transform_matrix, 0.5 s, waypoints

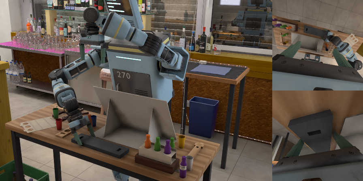R 462 -62 20, 2 50 -87, -100 3 0, 100. L 499 25 485, 0 0 -100, 0 -100 0, 110. Base. Camera 1634 921 791, -83 -47 -31, -50 86 1
right matrix: -0.026 -0.999 0.020 0.462 -0.867 0.032 0.497 -0.062 -0.497 -0.005 -0.868 0.020; gripper: 0.100
left matrix: 1.000 0.000 -0.001 0.499 0.000 -1.000 -0.003 0.025 -0.001 0.003 -1.000 0.485; gripper: 0.110
base: 0.000 0.000 0.000

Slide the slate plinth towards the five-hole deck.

right matrix: -0.021 -1.000 0.011 0.462 -0.868 0.024 0.496 -0.062 -0.496 0.000 -0.868 0.020; gripper: 0.063
left matrix: 1.000 0.000 0.000 0.498 0.000 -1.000 0.001 0.025 0.000 -0.001 -1.000 0.485
